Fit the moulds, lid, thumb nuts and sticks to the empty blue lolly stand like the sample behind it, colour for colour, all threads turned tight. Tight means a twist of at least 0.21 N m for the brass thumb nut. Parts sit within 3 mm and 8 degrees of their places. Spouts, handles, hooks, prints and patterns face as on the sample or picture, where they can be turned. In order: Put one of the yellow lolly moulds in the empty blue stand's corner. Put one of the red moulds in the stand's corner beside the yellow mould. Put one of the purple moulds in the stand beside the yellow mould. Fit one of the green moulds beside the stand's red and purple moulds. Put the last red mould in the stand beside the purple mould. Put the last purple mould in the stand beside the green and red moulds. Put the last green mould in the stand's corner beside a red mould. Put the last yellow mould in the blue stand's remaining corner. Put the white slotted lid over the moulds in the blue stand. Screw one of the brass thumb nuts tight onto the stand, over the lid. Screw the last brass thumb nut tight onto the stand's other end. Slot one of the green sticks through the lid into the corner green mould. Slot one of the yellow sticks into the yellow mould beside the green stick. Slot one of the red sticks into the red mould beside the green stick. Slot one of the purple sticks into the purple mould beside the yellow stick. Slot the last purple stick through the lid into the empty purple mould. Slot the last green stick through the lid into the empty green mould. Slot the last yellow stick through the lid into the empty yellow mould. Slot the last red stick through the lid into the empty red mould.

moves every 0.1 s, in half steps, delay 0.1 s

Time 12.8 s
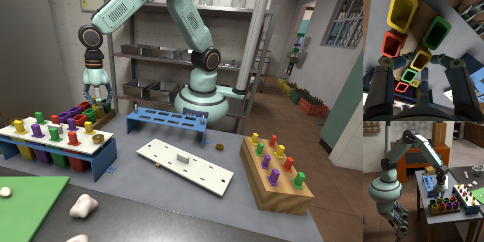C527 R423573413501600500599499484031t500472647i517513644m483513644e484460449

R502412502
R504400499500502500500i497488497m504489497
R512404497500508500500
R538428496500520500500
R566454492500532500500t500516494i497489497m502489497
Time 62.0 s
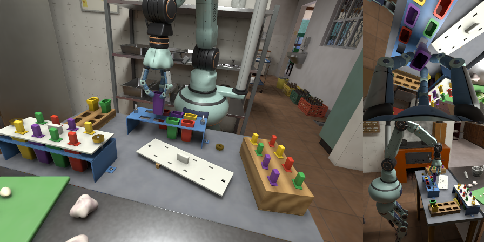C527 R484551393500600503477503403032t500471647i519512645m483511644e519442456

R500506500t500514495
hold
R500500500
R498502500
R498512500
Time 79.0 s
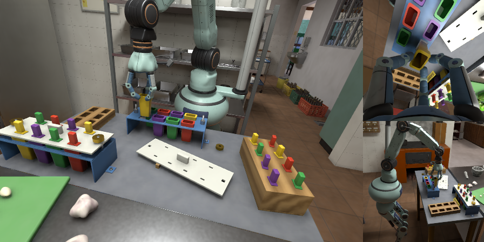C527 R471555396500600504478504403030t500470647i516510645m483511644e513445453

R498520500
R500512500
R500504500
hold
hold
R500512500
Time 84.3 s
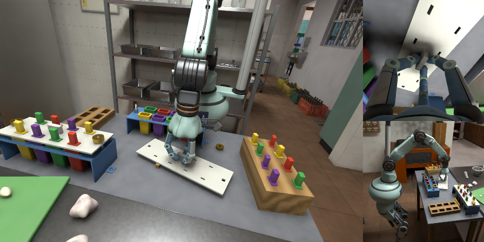C527 R508586354500600500447500415016t500482647i511507647m486509646e520467420

R500438502t500520489i480486484m522487485
R498418509t500520489i485487488m514488489
R490416529500494500500t500519490i483487487m515489489
R481426555502488500500
R474442577502484498500
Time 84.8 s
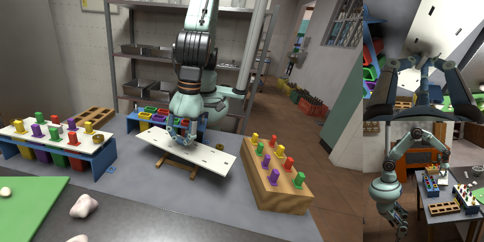C527 R507570356500600500449500414006t500484646i505506644m494506643e521459428

R468458591502482498500
R468466597502480498500
R468466597502478498500
R466466597502478498500
R465470595502480498500
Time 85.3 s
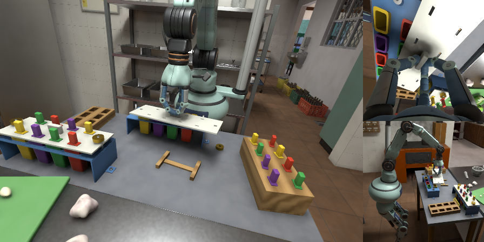C527 R498557383502600500467501406006t500484646i505506644m494507643e521443452

R472482580502484498500
R479498564502486500500
R487516535502492500500
R493526514
R498520502
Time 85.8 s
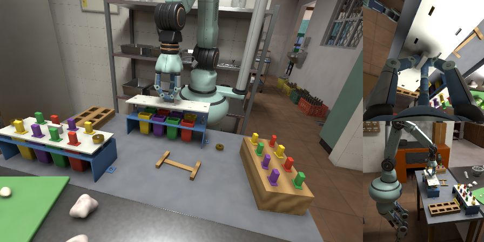C527 R493556399504600501478501402006t500484646i505507644m494506643e522440460

hold
hold
hold
R500502500
R500508500
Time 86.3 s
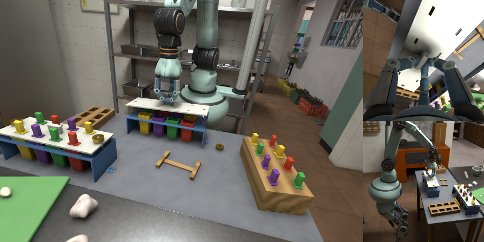C527 R493558400504600501478502403006t500484646i505507644m494507643e521441460

R500512500
R500512500502498500500
R500508500504498501500
R500506500508498500500
R502502500506498501500
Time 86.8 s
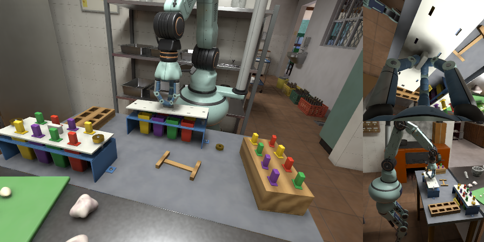C527 R493560400504600503479503402006t500484646i505507644m494507643e521442458

R500500500
hold
hold
R500502500
R500506500
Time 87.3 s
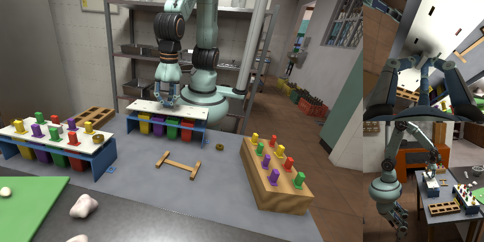C527 R493561400503600505479506402006t500484646i505507644m494507643e520442456

R500510500
R500512500
R500508500
hold
hold
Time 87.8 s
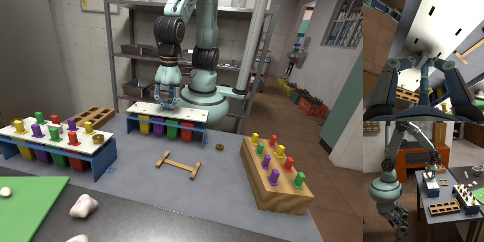C527 R493563400503600505479506402006t500484646i505507644m494507643e520443455

R502506500501500504500
R504514499501500506500
R502514500501500506500
R500510500t500514493i488490491m512491492
R500508502t500505498i496496497m504497497
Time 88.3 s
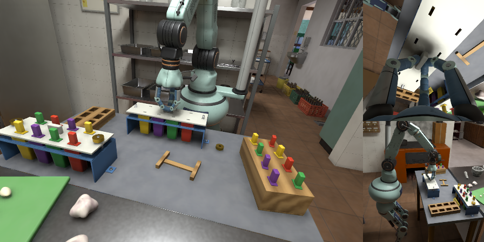C527 R493566400500600506479506402006t500484646i505507644m494507643e520443454

Rt500499500i501500500m499500500
R500502500t500497500i503502500m497502500
Rt500495500i504502500m496502500
Rt500492500i512505502m491504502
Rt500494500i513504502m490503503
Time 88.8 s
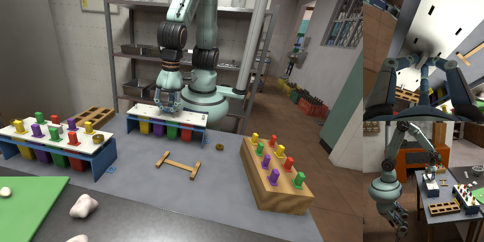C527 R493567400500600506479506402018t500478646i510509644m489509644e519444453

Rt500498500i510503502m491503503
R502494500
R502478500m497501501
R510466498
R525458491498498500500
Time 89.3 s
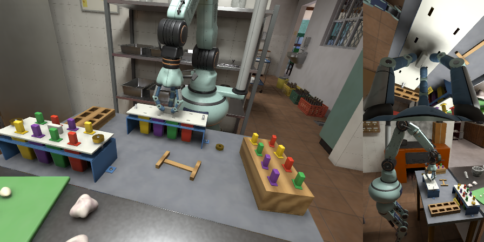C527 R494564400500600506479506402031t500476646i520512646m480512647e520443454

R547466482498494500500t500495500i506503500m494503500
R574488474498492498500
R591506466498490498500
R600512462498490498500
R599512464496490499500
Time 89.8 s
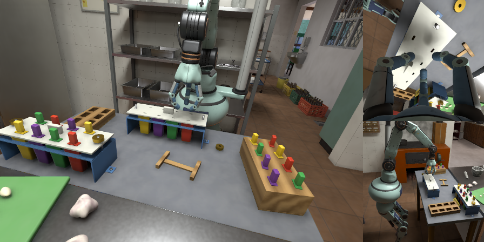C527 R514560392499600504486504401043t500471646i526515646m475515647e526442455

R597512467495490497500
R599514464495490497500
R597520465498490498500
R582534470498492498500
R559556479
